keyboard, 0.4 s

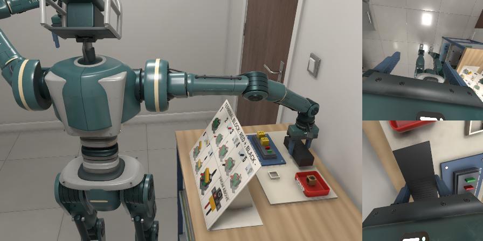R 489 830 1088, 0 100 0, -99 0 -13, 57. L -465 455 1337, 0 100 0, 100 0 -2, 110. Base. Camera 887, 0 53 85, 100 0 0

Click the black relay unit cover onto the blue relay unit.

R> a52 r45 w29 x10
